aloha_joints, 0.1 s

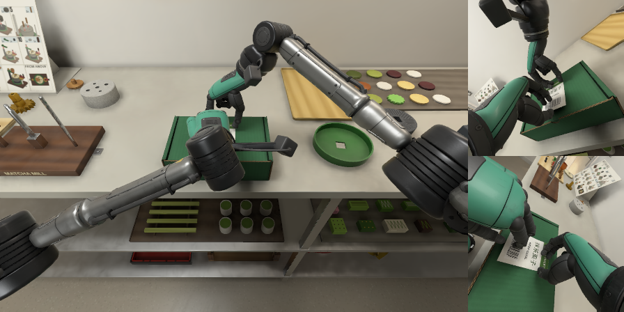R joints 73 14 -55 68 75 -79 -32, 572 17 941, -5 -7 -100, 26 96 -8, 25, tips 15 27 124, 24 68 125, 6 67 125, -10 40 66, -22 39 59. L joints 49 25 -62 124 -6 -103 67, 481 36 953, 35 8 -93, -93 -12 -36, 14, tips 15 -32 124, 24 -61 125, 6 -61 126, -10 -40 66, -22 -39 59. Torso joints 253. Base. Head 0 41. Camera 131 0 1304, 67 0 -74, 0 -100 0
[0.863, 0.432, -1.082, 2.161, -0.096, -1.790, 1.168, 0.15, 0.015, -0.032, 0.124, 0.024, -0.061, 0.125, 0.006, -0.061, 0.126, -0.010, -0.040, 0.066, -0.022, -0.039, 0.059, 1.275, 0.244, -0.959, 1.178, 1.314, -1.378, -0.557, 0.26, 0.015, 0.027, 0.124, 0.024, 0.068, 0.125, 0.006, 0.067, 0.125, -0.010, 0.040, 0.066, -0.022, 0.039, 0.059, 0.253, 0.000, 0.000, 0.000, -0.001, 0.723]

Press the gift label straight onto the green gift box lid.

[0.860, 0.436, -1.096, 2.221, -0.129, -1.834, 1.171, 0.14, 0.015, -0.032, 0.124, 0.023, -0.061, 0.126, 0.006, -0.061, 0.126, -0.010, -0.040, 0.066, -0.022, -0.039, 0.059, 1.273, 0.237, -0.967, 1.157, 1.311, -1.379, -0.563, 0.32, 0.015, 0.027, 0.124, 0.025, 0.071, 0.126, 0.007, 0.074, 0.129, -0.010, 0.040, 0.065, -0.021, 0.039, 0.059, 0.252, 0.000, 0.000, 0.000, 0.000, 0.722]
